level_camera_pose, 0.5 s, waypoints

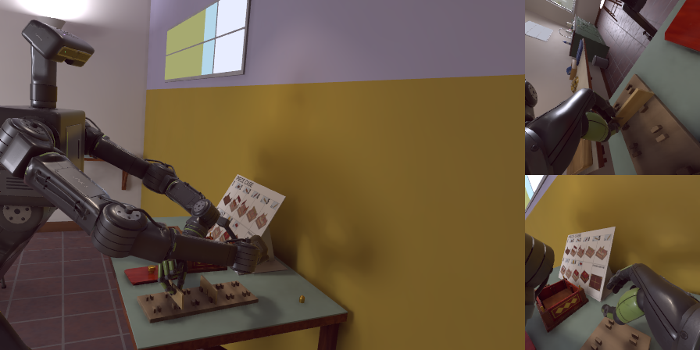R -24 412 1113, -38 59 71, 68 -34 65, 30, tips 15 25 124, 24 70 126, 6 70 126, -10 40 66, -22 39 60. L -184 478 989, 24 88 -40, 86 0 51, 1, tips 15 -39 124, 22 -55 125, 4 -55 125, -10 -41 66, -22 -39 60. Base. Camera 535, 1 15 99, 100 -10 0
R494603528462559571568466565030t500500500i500500500m500500500r500500500l500500500 L454620497524588460586500551001t500500500i500500500m500500500r500500500l500500500 B500500500

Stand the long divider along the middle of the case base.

R494603528462560571568466565030r500500499 L455603507523588459587500550000t500491497i499505499m500503498
